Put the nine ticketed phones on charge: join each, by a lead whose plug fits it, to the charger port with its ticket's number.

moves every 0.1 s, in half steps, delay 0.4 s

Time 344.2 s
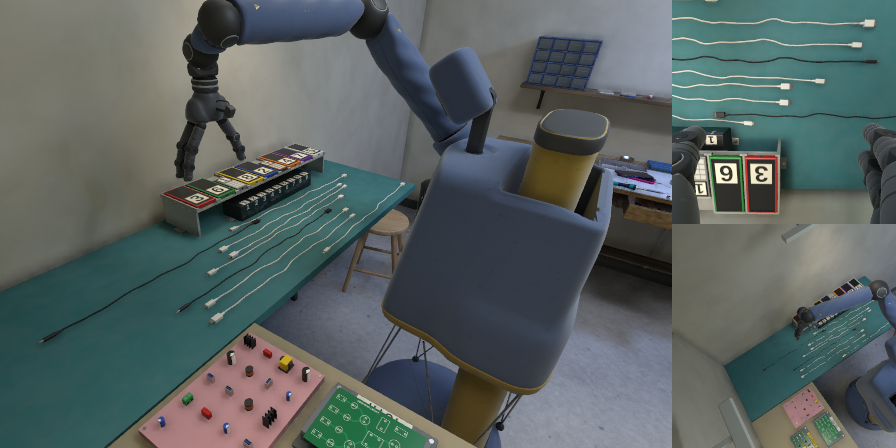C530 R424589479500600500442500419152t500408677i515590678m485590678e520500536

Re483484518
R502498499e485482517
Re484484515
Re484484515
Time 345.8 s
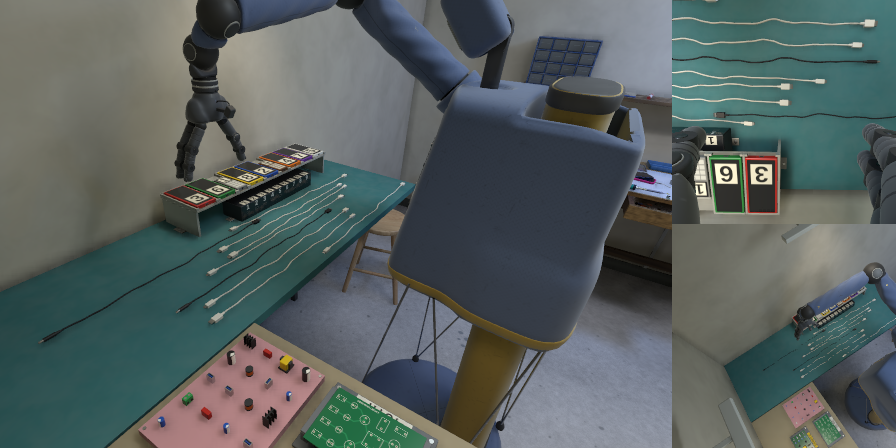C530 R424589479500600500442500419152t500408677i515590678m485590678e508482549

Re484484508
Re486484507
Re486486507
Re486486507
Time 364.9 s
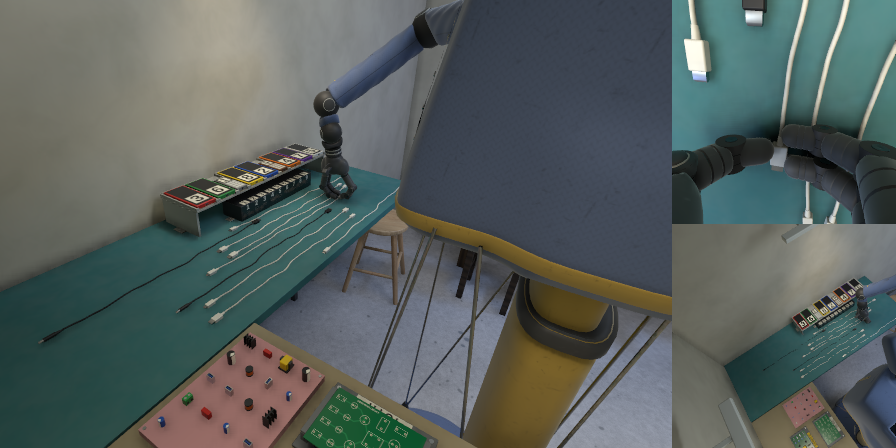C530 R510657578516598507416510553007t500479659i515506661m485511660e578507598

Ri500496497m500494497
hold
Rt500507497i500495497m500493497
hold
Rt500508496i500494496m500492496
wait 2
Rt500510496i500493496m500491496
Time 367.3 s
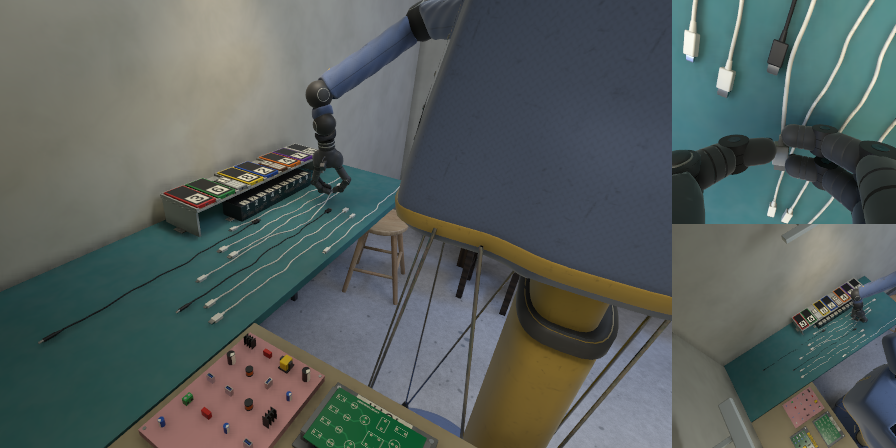C530 R499646567512599512402509519006t500482659i515507661m485512661e567501596

R457492446499448502500e456498487
R457494446499448502500e457500486
R454492446500446503500e457496486
R454496446499448502500e459502484
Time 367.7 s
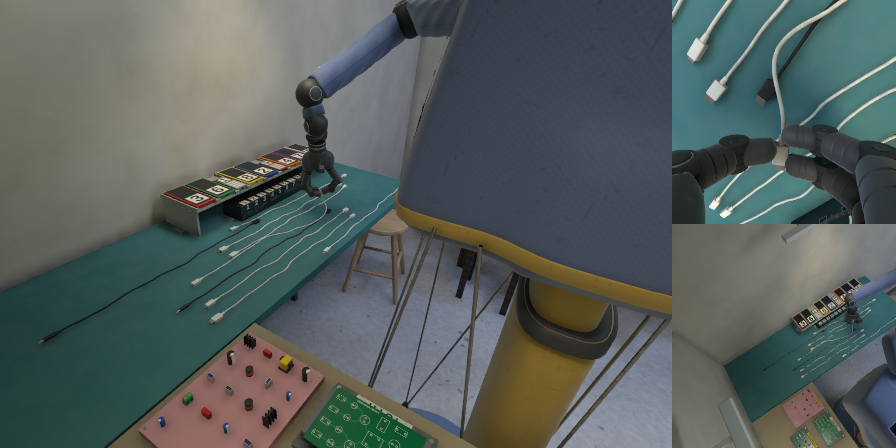C530 R491644556507599516402509483005t500482659i515507662m485512662e559500594

R452496448499452502500e457500483
R455498455499458502500e459502484
R458498463500468500500
R463496472500476500500
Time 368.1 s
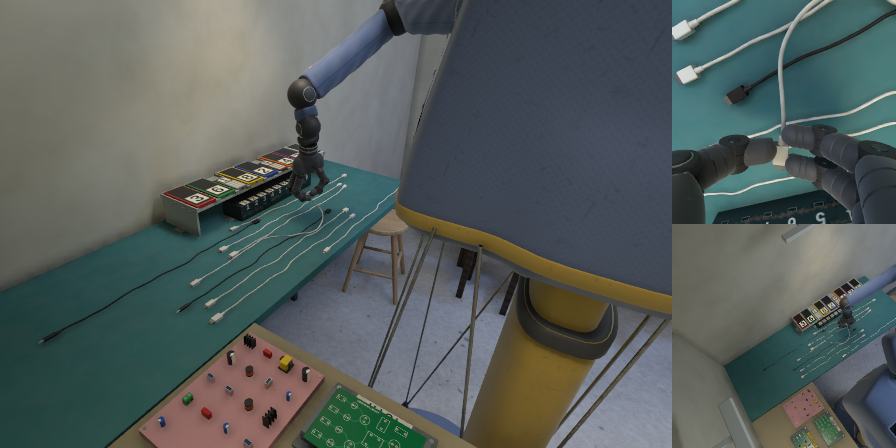C530 R480643545499599517417509445005t500482659i515507662m485512662e548499591

R470498483499482502500t500513493i500489493m500487493
R482502490499490502500t500511494i500491494m500489494
R491498495
hold
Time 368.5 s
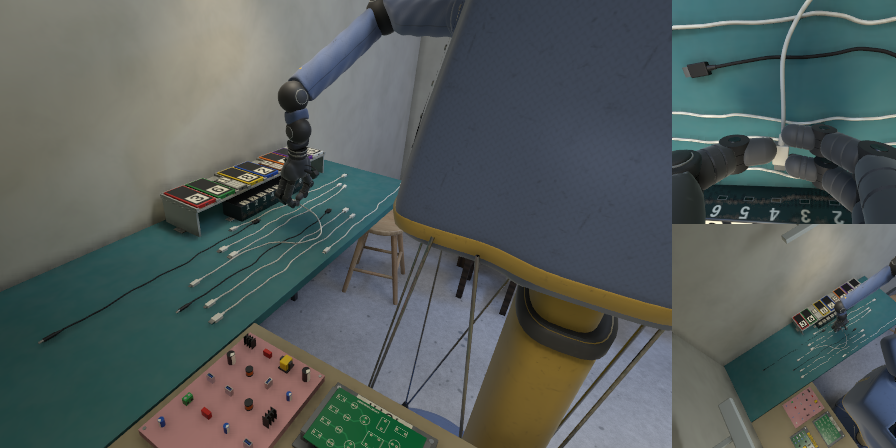C530 R469643534494599515441508420005t500482659i515507662m485512662e536498586

hold
hold
hold
hold
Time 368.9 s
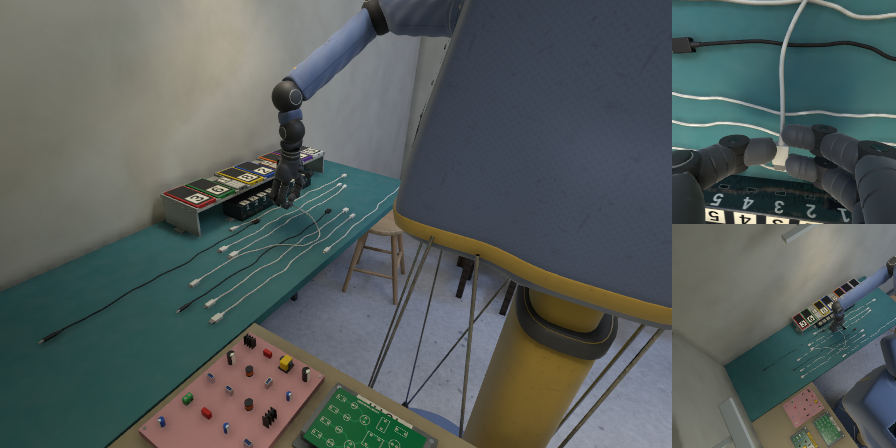C530 R465643533492599514446508416005t500482660i515507662m485512662e534499586

R501498498
hold
R503498497
R503498497
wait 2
R494494501503498500500
R486492507e493492499
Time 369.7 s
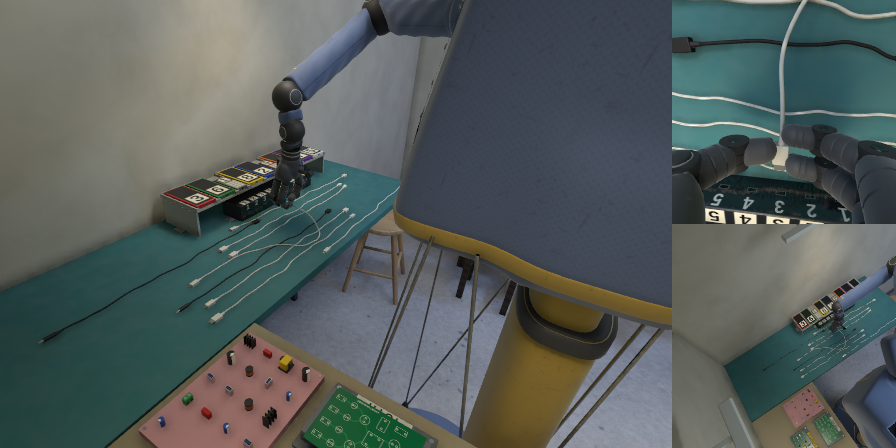C530 R465644533492599514446507416005t500482660i515507662m485512662e535499586

R477500512e491498495
R470512517e491510495
R472522518t500512494e488516493
R470520517t500511494e488516493
R477518512
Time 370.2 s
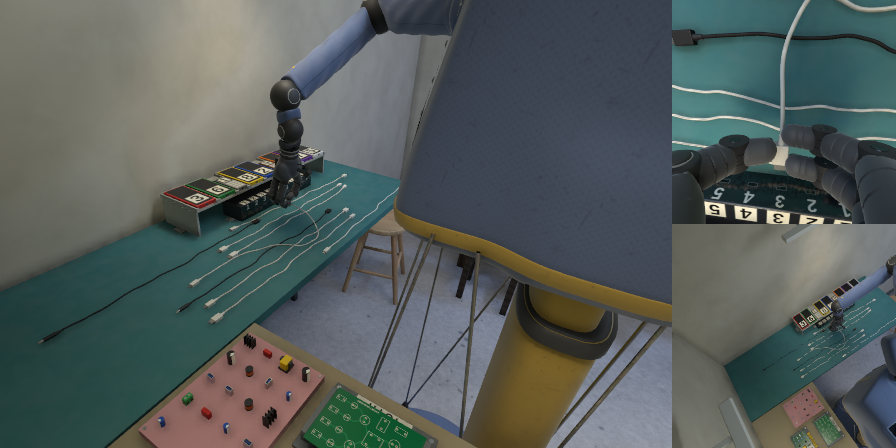C530 R462643535492599515447508416005t500482660i515507662m485512662e533498585

R486512507
R497506500
hold
hold
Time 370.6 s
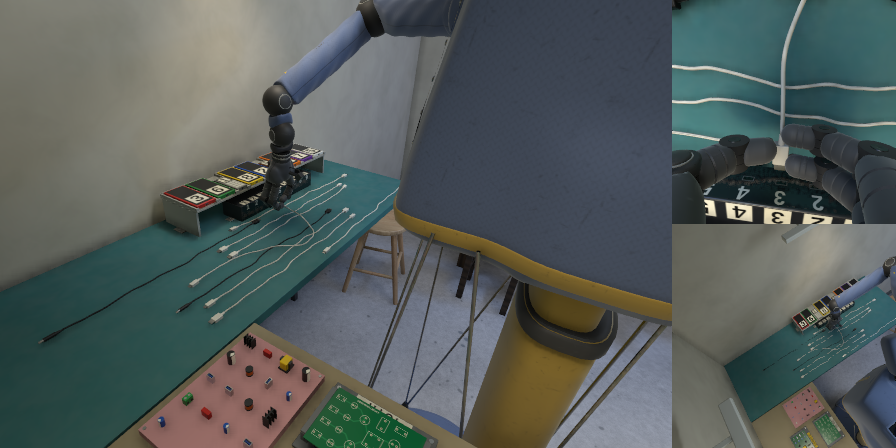C530 R456649539492599515447508416005t500482660i515507662m485512662e530501583

R498498499
R493498499
R489498501502500501500
R486496504500498503500
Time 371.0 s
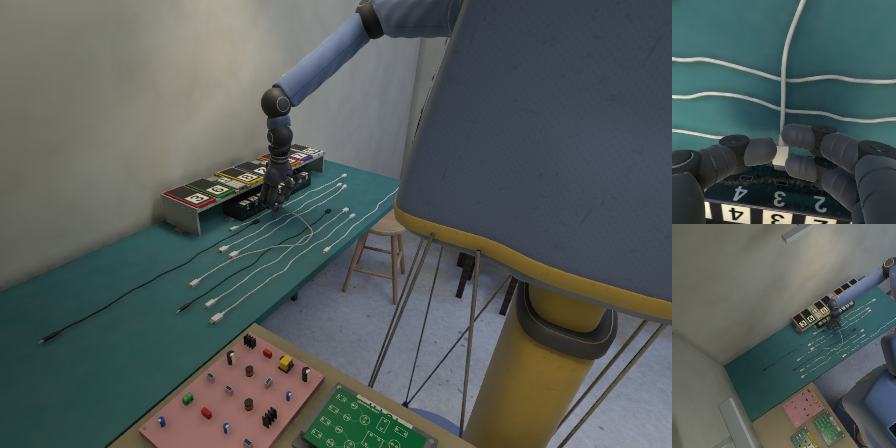C530 R455650540492599515447508416005t500482660i515507662m485512662e530502583

R486496504
R488496505
R489500504
R490502502
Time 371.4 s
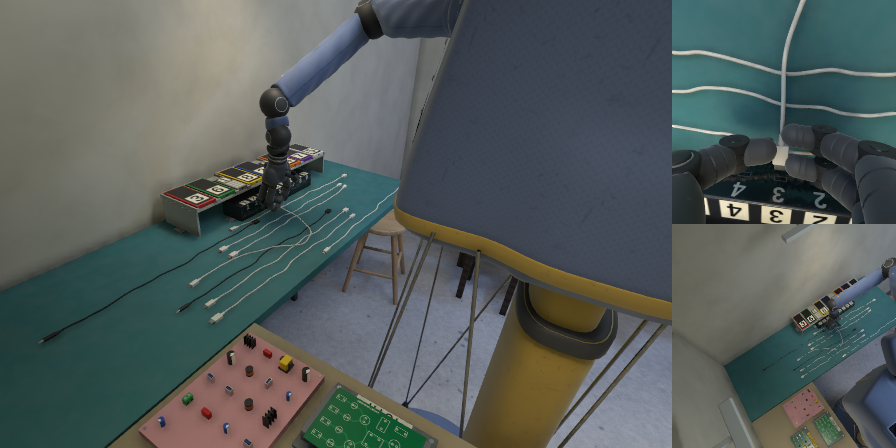C530 R453650541491598515447508416005t500482660i515507662m485512662e529502583

R494502501502500501500
R497502500
R497500500
R497498500
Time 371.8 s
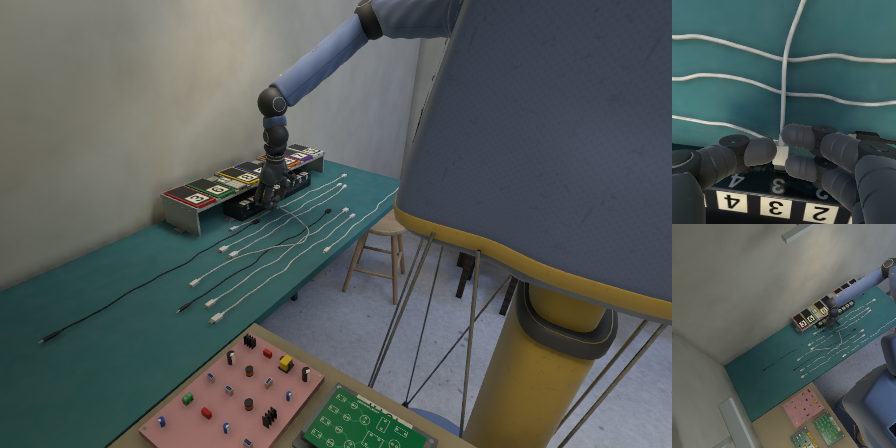C530 R450650542491599515447508415005t500482660i515507662m485512662e528503583

R497496500
R494496501
Rt500512494
Rt500513493i500489493m500488493
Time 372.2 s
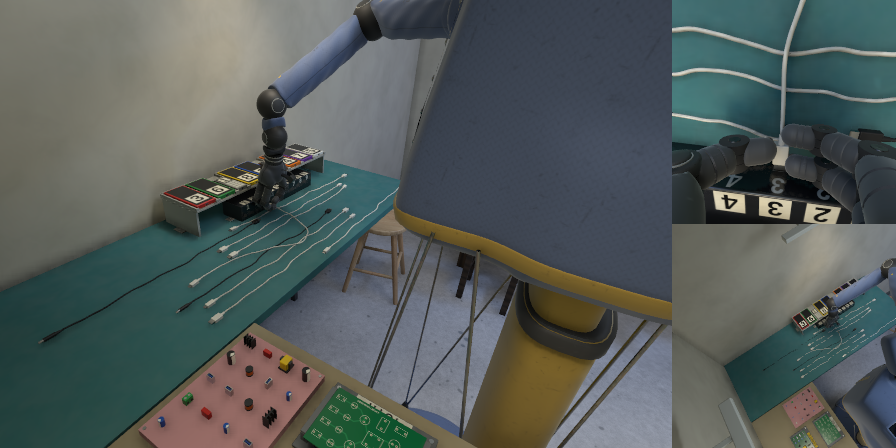C530 R450651542491598515447508415005t500482660i515507662m485512662e528503583

Rt500514492m500487493
Ri500488492m500486493
Rt500517490i500486491m500484491
R497496500t500521487i500483488m500481489
R496496502t500522486i500482488m500480488
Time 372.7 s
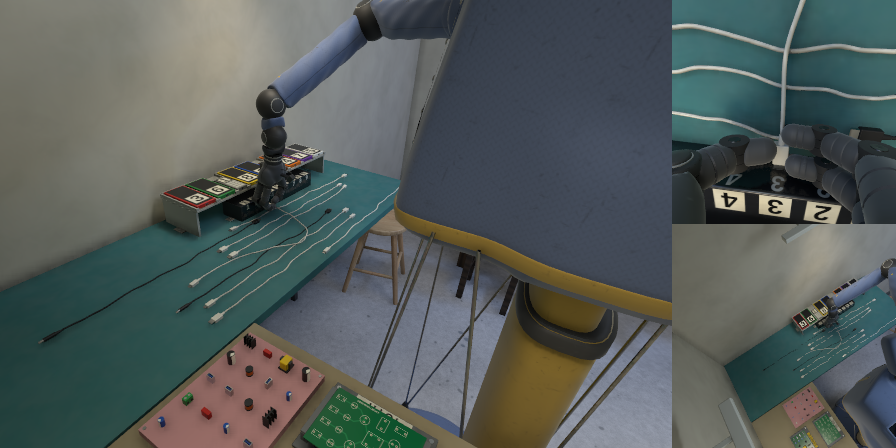C530 R449651543491598515447508415005t500482660i515507662m485512662e528503582

R492496504
R491496505
R488496505
R488496505i500481487e496496499
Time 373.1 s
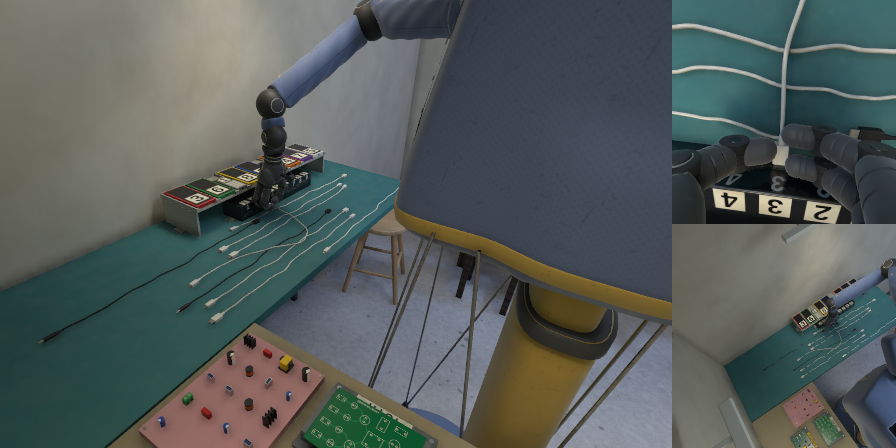C530 R449651543491598515447508415005t500482660i515507662m485512662e528503582

hold
hold
hold
R497496500i500482487
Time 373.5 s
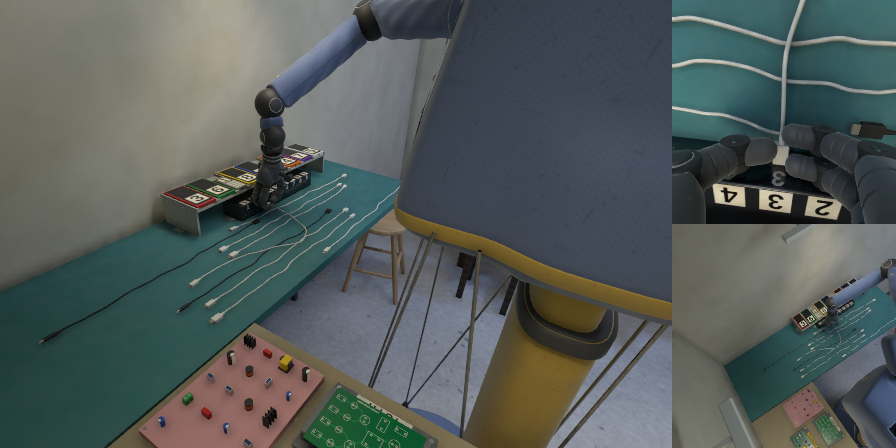C530 R448651544491598515447508415005t500482660i515507662m485512662e527503582

R503496497t500516490i500489491m500486491
Rt500504496i500504496m500499495
R504494495t500495500i500513498m500508498
R505486494t500494500i500515498m500510498
R511476493t500493500
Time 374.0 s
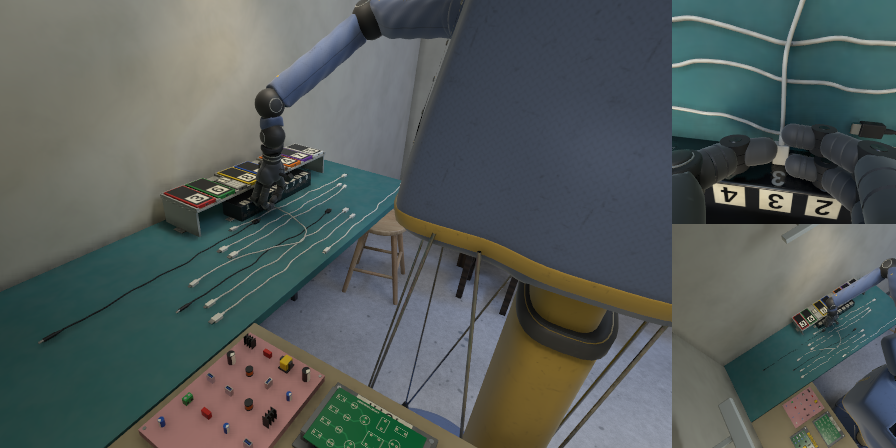C530 R448651544490598515447508415005t500482660i515507662m485512662e527503582

R521470494501512498500t500497499i500505500m500504500
R532466493501524498500t500500499
R542470493501536498500e517490511
R552474496501546498500e521496512
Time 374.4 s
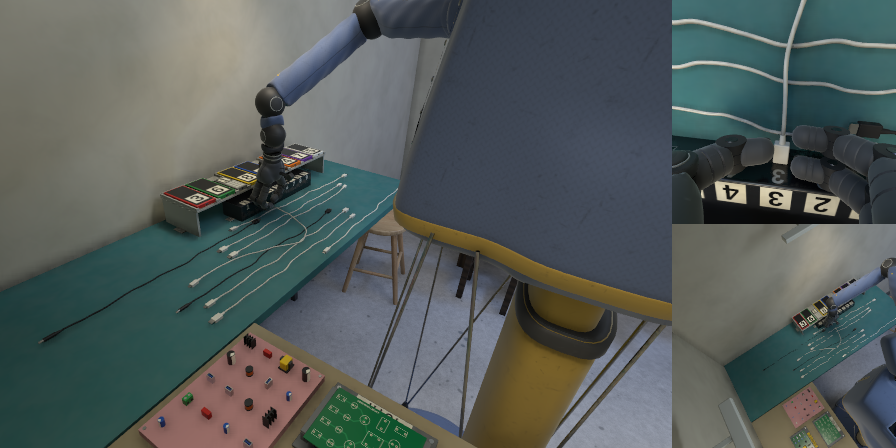C530 R449649543490598515447508416021t500477659i515520660m485521660e528501583

R557484500501552498500e521500512
R561494501500556497500e522508511
R558498502500558497500e524512512
R557504503501560498500e528520513
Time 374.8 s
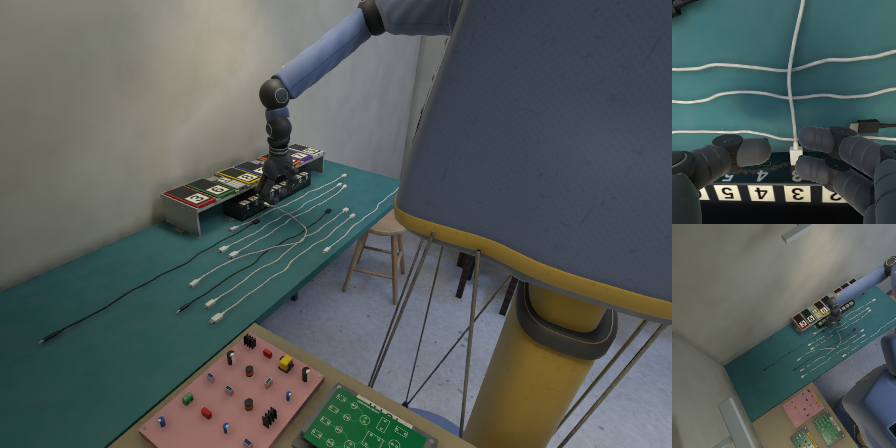C530 R456643542494598517430508429022t500477658i515522660m485522660e531499584

R557510503501560498500e527518512
R557512503500560497500
R557512506500558497500
R557510506500558500500
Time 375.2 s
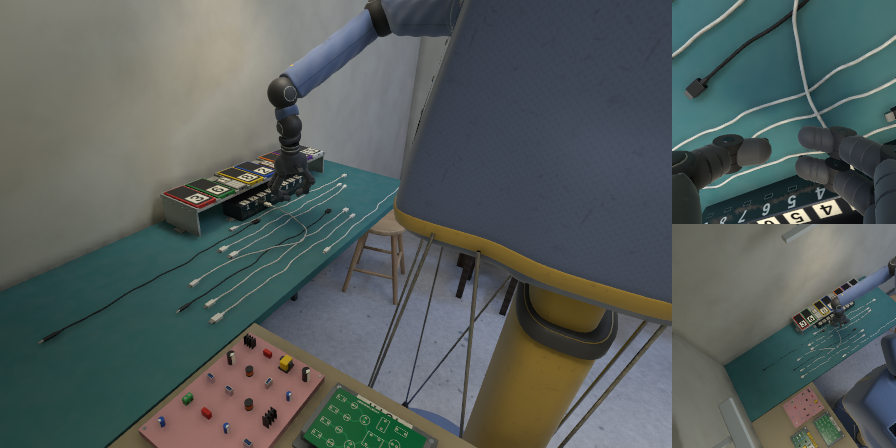C530 R470642543502598518407509465022t500477658i515522660m485522660e536500587

R559512507500554500500
R556510505498548499500e545512514
R550508502498540499500
R543504502500530500500
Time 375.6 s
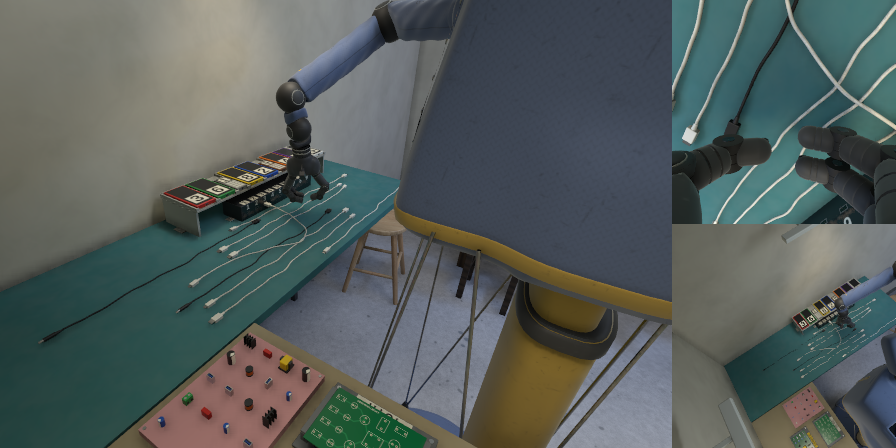C530 R484646545511598514402509516022t500477658i515522660m485522660e546505590

R534504500501522498500
R523502501501514498500
R511500499500506500500
hold
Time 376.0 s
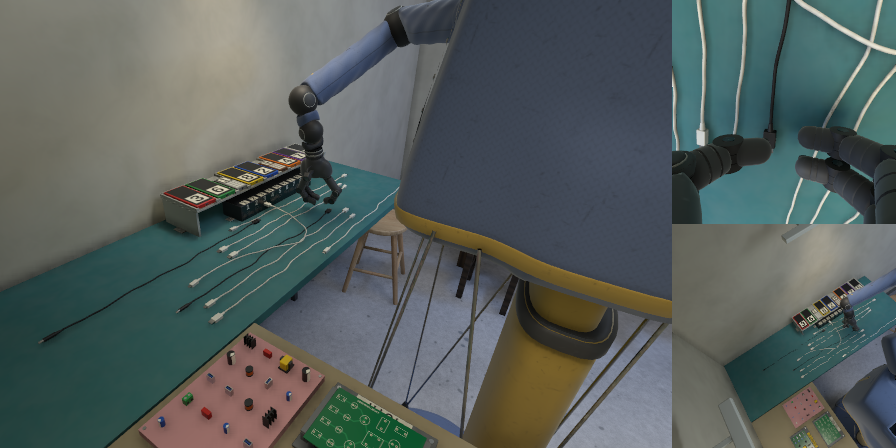C530 R496648546515598509411509545022t500477658i515522660m485522660e556507593

R500496497
hold
hold
hold
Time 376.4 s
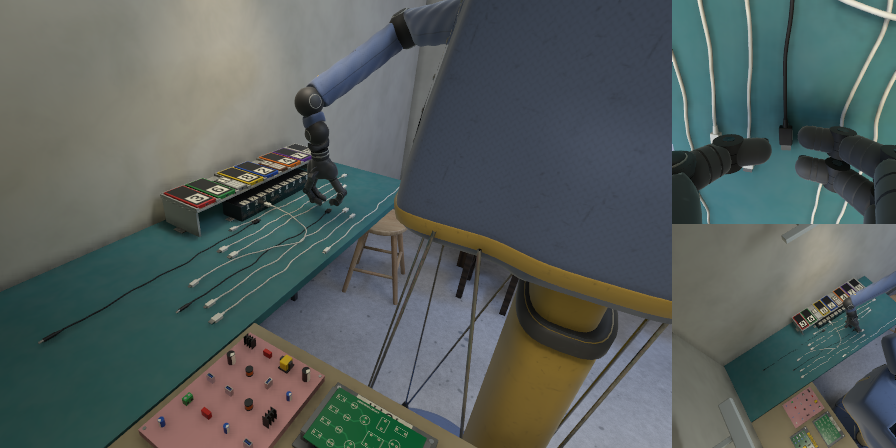C530 R499649547516598508415510551022t500477658i515522660m485522660e558508594

R500508497500492500500
R501518496498486499500
R501524496498484499500
R501526496500486500500
R501522496
R500514497499498502500
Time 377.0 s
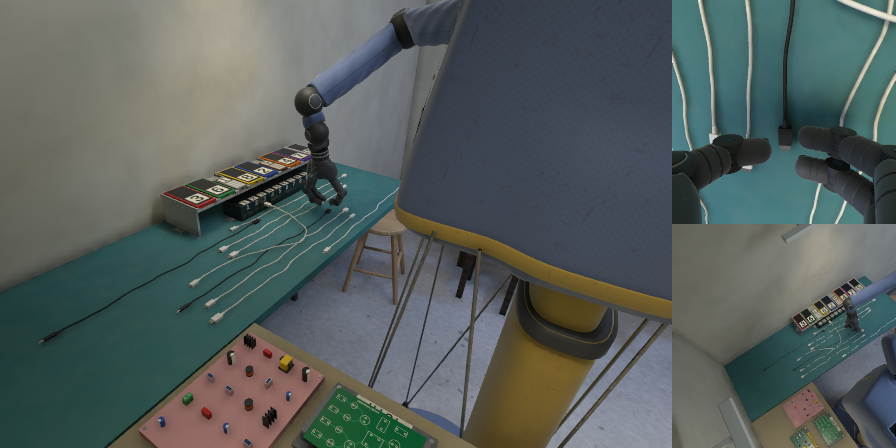C530 R498650547516598508412510547022t500477658i515522660m485522660e558509594

R500508497
R501504498e498502499
hold
Ri500500501
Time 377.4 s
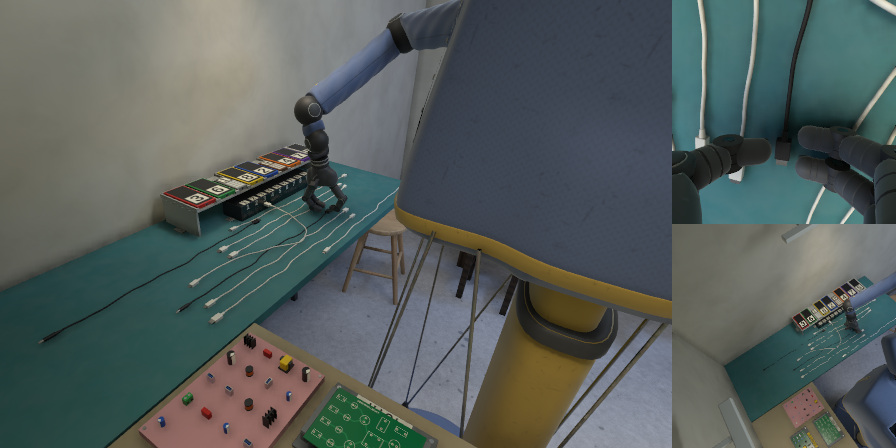C530 R498656546516598509409511540022t500477658i515522660m485522660e556512593

hold
hold
Rt500505500i500496500m500495500
R501500496
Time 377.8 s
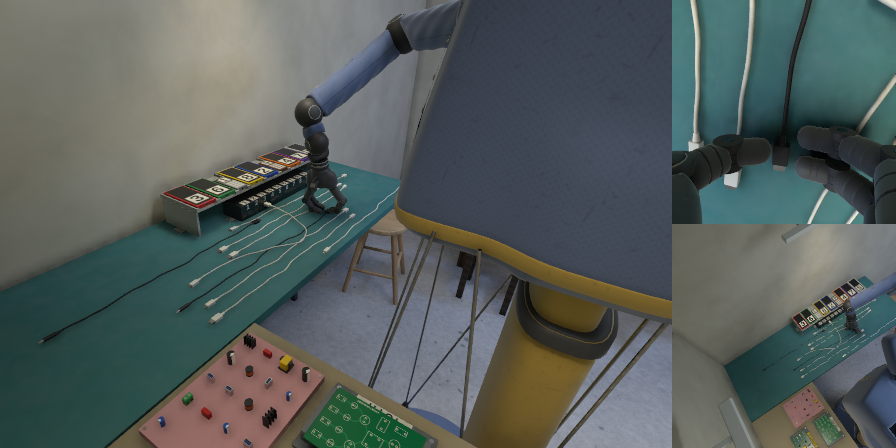C530 R498657546515598509409511540022t500477658i515521659m485522660e556512593

Ri500496500
Rt500503500i500496501m500495500
R501498498t500498500i500496501m500495500
Ri500496501m500495500
Ri500495500m500495500
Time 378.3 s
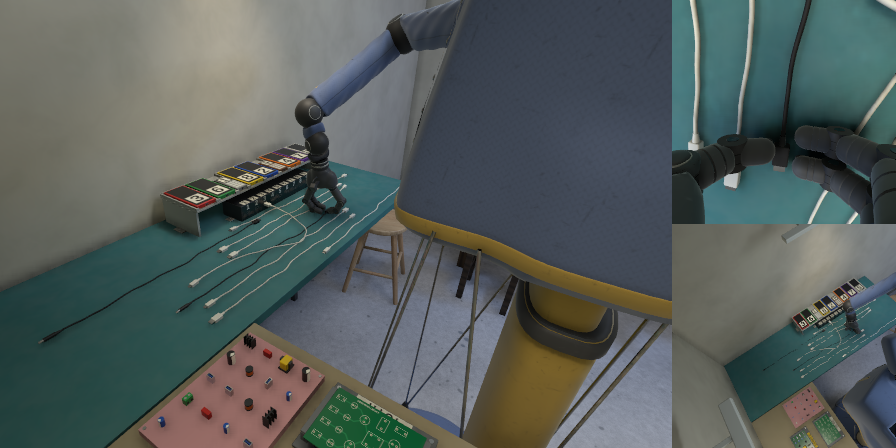C530 R498657546515598508409510540014t500481658i515518659m485517660e556512593

Ri500495500m500495500
Ri500495500m500495500
Ri500496500m500501500
Rt500504499i500500499m500498498
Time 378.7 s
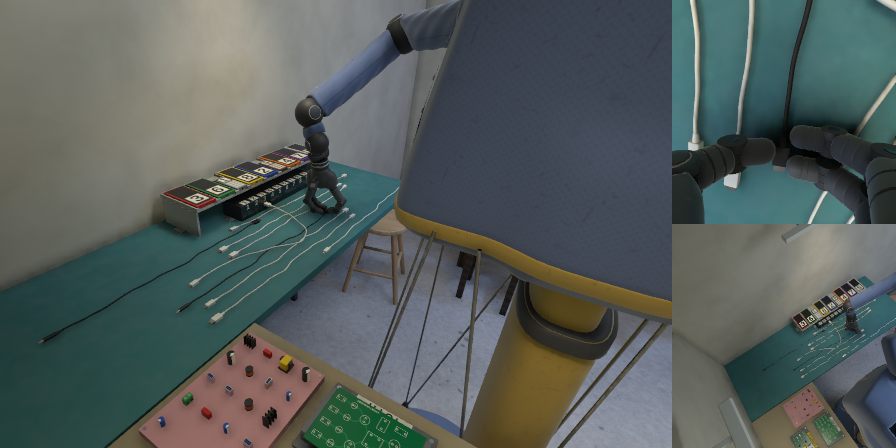C530 R498657546515598508409511540010t500480658i515513660m485512660e556512593

Rt500508497i500497498m500495497
hold
Rt500508497i500496499m500492497
Rt500508496i500496498m500491496
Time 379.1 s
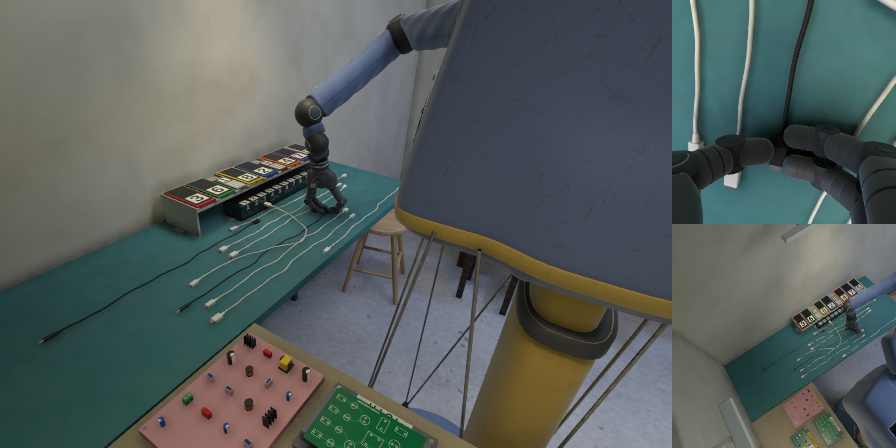C530 R498657546515598508409511540008t500479658i515509660m485511660e556512593

Rt500509496
Ri500495497m500491495
hold
Rt500510495m500490495
hold
Rt500511494i500494496m500489494
hold
Rt500512493i500493496
hold
Rt500513493m500488493
hold
R501494498
R500486500
R499474504500494500500
R497464513502484501500
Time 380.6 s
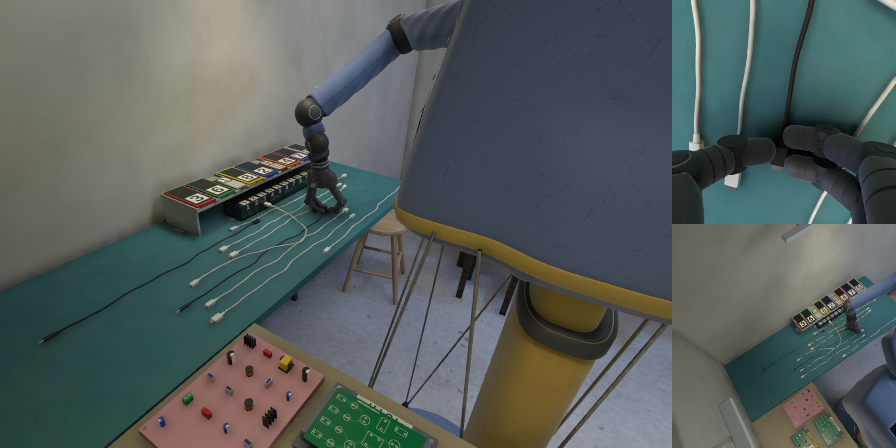C530 R498657546515598509409511540007t500481659i515508659m485511661e556512593

R495460525502474501500
R495464537500466500500e518468507
R495470547500458500500
R497476554500450500500
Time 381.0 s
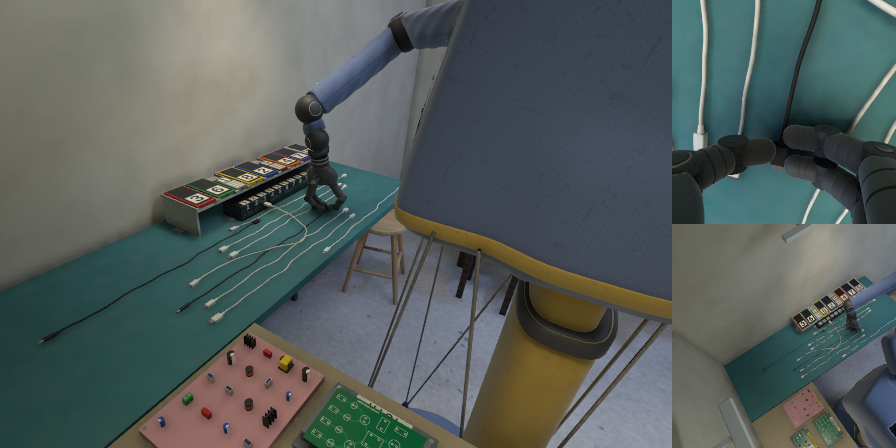C530 R498654547515598509408510537007t500481659i515508659m485511661e557511593

R497480557500446500500
R497486557500446500500
R495490556502444501500e536482507
R495494556502444501500
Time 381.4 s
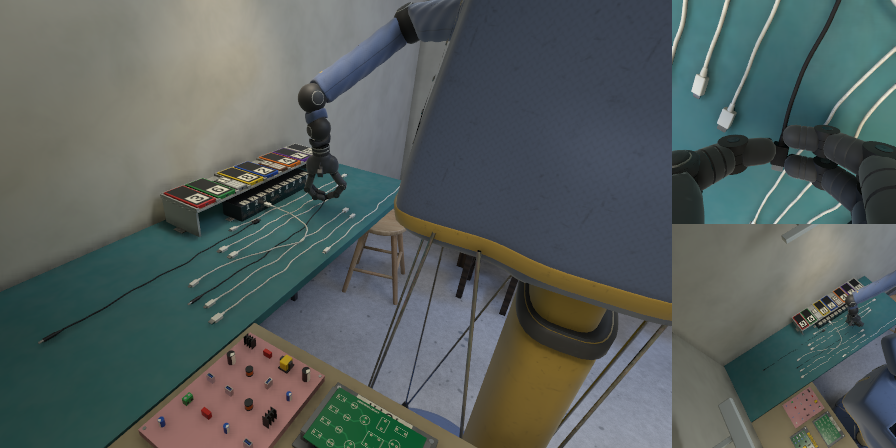C530 R497647557511599513401510509007t500481659i515508659m485511661e562504595

R493496556500444500500e550506508
R494500557500446500500e560522509
R494504557502448501500t500514492i500491495m500487493e547512505
R489508554500452503500
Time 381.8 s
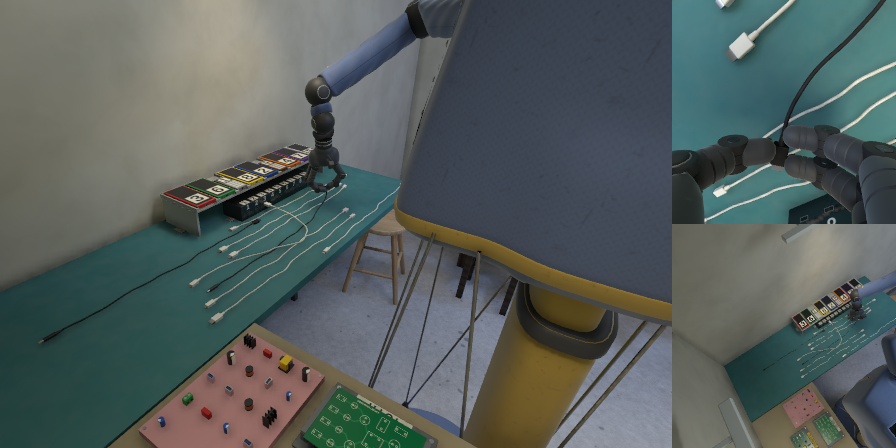C530 R496645570504599516406510467007t500481659i515508659m485512661e570500597

R483508546499460502500
R486514535500468500500
R487514525502478501500
R490512515502486501500
